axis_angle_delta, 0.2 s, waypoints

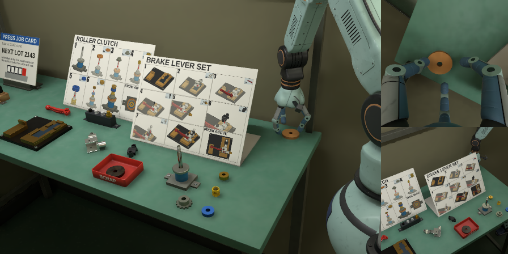R 353 -262 35, 0 0 -100, 97 24 0, 66, tips 0 -41 147, 36 21 146, -36 21 147. Base. Camera -124 800 714, 56 -65 -50, -78 -62 -7

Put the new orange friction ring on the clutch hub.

position: -0.4 -0.1 -0.2; gripper: 7.1; thumb: 0.0 -0.3 0.0; index: 0.2 0.1 0.0; middle: -0.2 0.1 0.0
base: 0.0 0.0 0.0
